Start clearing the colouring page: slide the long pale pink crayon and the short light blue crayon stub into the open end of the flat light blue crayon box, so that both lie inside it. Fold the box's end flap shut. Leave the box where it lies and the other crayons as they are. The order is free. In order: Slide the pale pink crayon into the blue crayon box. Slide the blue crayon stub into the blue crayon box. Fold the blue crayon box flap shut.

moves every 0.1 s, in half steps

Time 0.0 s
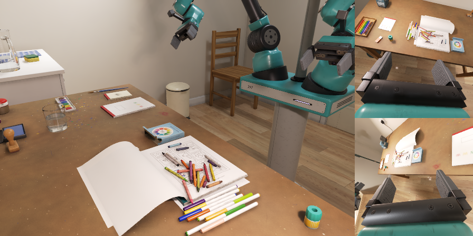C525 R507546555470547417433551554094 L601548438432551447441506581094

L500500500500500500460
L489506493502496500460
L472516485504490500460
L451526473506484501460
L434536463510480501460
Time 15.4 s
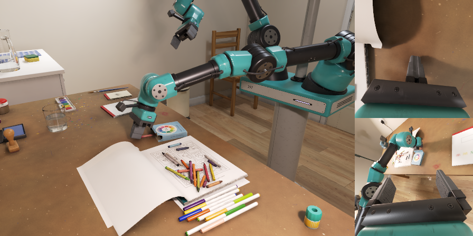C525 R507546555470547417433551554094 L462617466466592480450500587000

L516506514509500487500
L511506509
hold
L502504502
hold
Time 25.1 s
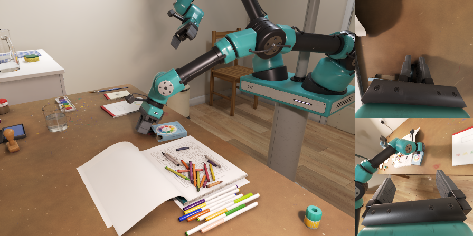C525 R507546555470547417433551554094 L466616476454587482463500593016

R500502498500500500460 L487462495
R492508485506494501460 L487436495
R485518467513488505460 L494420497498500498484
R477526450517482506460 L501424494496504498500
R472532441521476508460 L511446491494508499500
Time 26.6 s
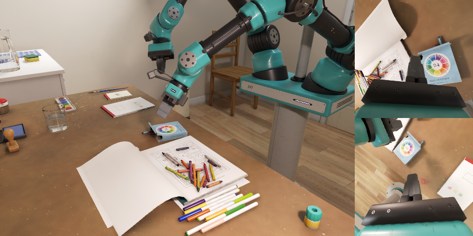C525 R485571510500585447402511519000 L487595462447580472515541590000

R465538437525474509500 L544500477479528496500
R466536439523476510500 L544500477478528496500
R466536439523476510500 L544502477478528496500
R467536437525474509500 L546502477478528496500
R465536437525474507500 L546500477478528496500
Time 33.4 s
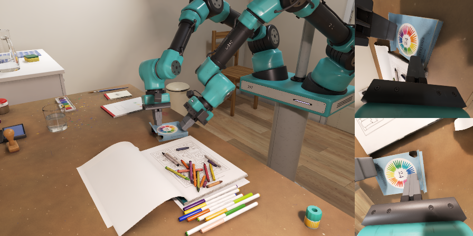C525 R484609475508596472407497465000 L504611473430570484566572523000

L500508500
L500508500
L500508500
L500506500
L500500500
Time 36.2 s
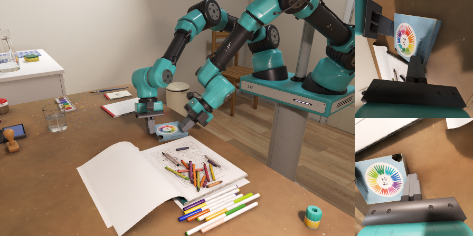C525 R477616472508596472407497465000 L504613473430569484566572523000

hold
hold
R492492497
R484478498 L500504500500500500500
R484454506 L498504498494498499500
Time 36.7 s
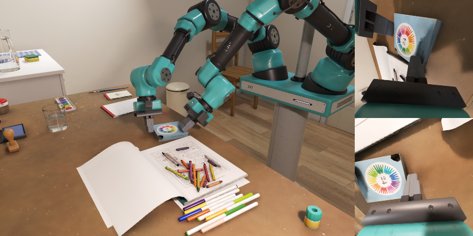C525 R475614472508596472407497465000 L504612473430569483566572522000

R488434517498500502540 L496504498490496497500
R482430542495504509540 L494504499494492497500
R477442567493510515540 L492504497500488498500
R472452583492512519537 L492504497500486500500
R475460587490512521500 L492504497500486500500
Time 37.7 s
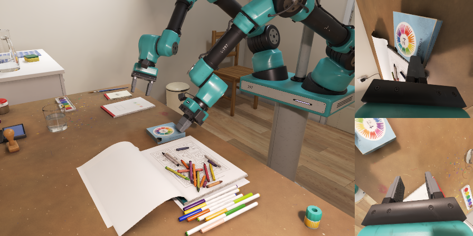C525 R464589507476589460407467483050 L501613471435569468562572531000

R490484539495504509500 L496504498500494500500
R492486535495498507500
R493488527497494506500
R495494515498496504500
hold
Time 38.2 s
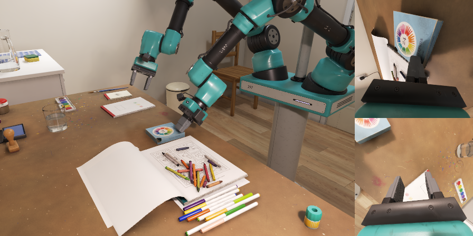C525 R462586515471585456410461483050 L501613471436569466561572533000

hold
L498486500
L502470498500498500540
L511458491500496500540
L524458481500496500540
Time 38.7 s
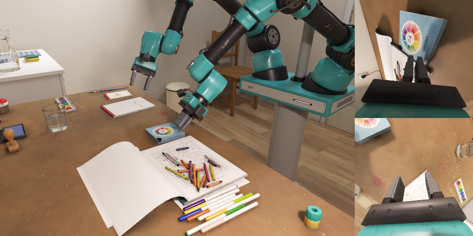C525 R462586515471585456410461483050 L502607470437569465561572534012

L541454468500492500538
L554450458500490500500
L560448456500488500500
L560450456500488500500
L556452458500490498500
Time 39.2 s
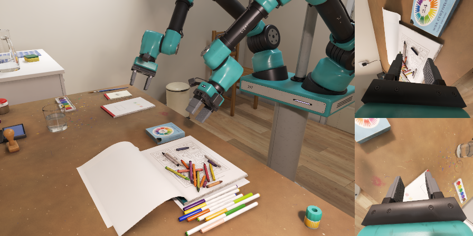C525 R462586515471585456410461483050 L516593459440569460557572539050

L550456461500490498500
L539468470500492500500
L524480481500496500500
L511490491
L504496498
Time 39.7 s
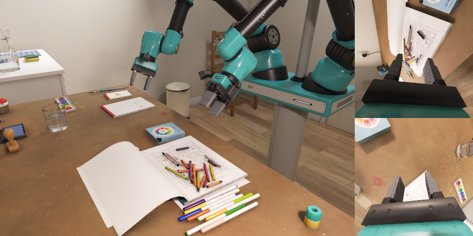C525 R462586515471585456410461483050 L525586452443569456555572542050

hold
hold
hold
hold
hold
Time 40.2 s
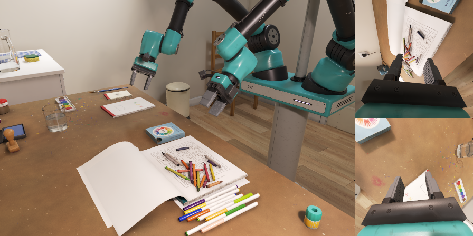C525 R462586515471585456410461483050 L525586452443569456555572542050

hold
hold
hold
hold
hold
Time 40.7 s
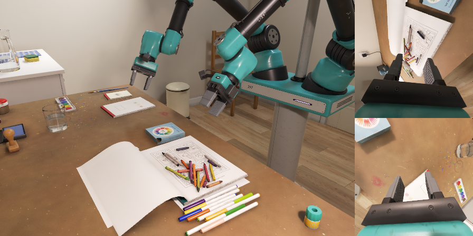C525 R462586515471585456410461483050 L525586452443569456555572542050

done
